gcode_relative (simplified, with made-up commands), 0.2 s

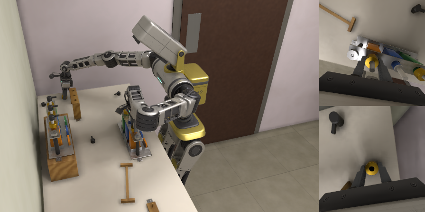R 576 -512 865, 17 1 -98, 1 -100 0, 34. L 273 93 994, 0 0 -100, 7 -100 0, 34. Base. Camera 600 1325 1983, -29 -78 -56, -95 33 3

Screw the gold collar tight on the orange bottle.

T1 G91 G1 X0.0 Y0.0 Z0.0 A0.0 B0.0 C0.0 S23.0
T2 G91 G1 X-0.7 Y0.1 Z0.0 A0.0 B0.3 C-23.9 S22.8
